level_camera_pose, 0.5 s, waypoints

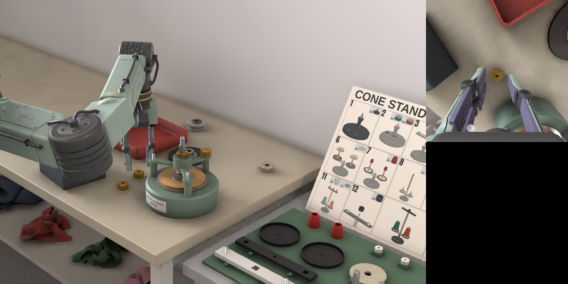R -157 724 1480, 0 100 0, 97 1 25, 37. Base. Camera 1571, 1 42 91, 100 -2 0
R461681620500600500597501525037 B500500500

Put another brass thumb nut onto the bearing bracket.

R461687620500600500597500525015
